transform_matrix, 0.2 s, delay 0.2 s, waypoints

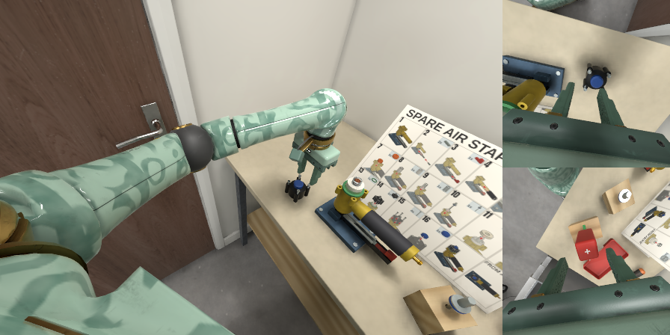R 312 -383 264, 0 1 -100, 93 38 0, 66. L 549 92 122, 1 0 -100, 48 88 0, 40. Base. Camera 130 39 571, 60 33 -73, 49 -87 0
right matrix: -0.378 0.926 -0.002 0.312 0.926 0.378 0.009 -0.383 0.009 0.001 -1.000 0.264; gripper: 0.066
left matrix: -0.877 0.480 0.008 0.549 0.480 0.877 -0.002 0.092 -0.008 0.002 -1.000 0.122; gripper: 0.040
base: 0.000 0.000 0.000

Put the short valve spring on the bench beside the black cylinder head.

right matrix: -0.379 0.925 -0.005 0.312 0.925 0.379 0.001 -0.383 0.003 -0.005 -1.000 0.264
left matrix: -0.878 0.479 -0.004 0.527 0.479 0.878 -0.003 0.065 0.002 -0.004 -1.000 0.161
